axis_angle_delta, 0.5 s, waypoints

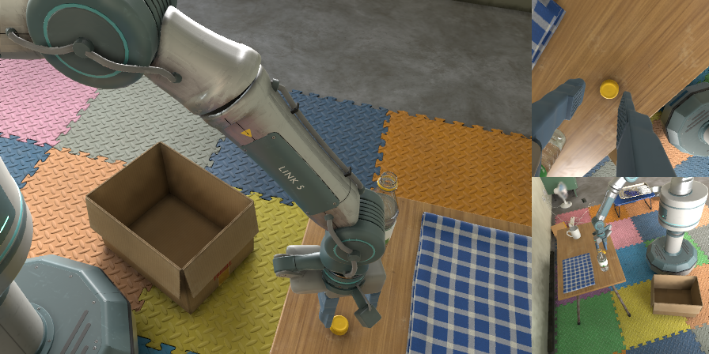R 682 94 563, -1 0 -100, -91 -41 1, 50. Camera 673 -296 1321, -17 64 -75, 96 28 2

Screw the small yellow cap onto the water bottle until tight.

position: 0.1 -0.1 -2.9; rotation: 0.06 -0.99 -0.08 0.3
